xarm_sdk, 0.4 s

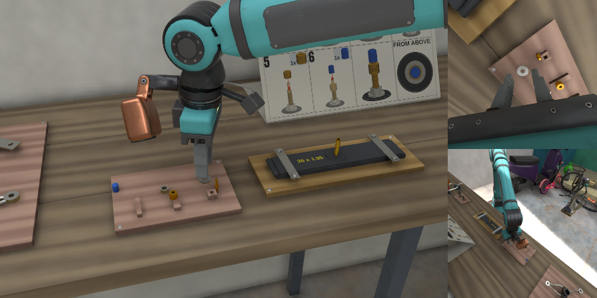R 665 403 46, 0 0 -100, -69 72 0, 32. Camera 151 756 504, 65 -50 -57, -61 -79 -1
arm.set_servo_cartesian([665.4, 403.1, 46.2, 179.9, 0.1, -136.1])
arm.set_gripper_position(245)

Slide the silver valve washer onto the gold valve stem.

arm.set_servo_cartesian([665.5, 403.9, 23.8, 179.9, 0.1, -136.1])
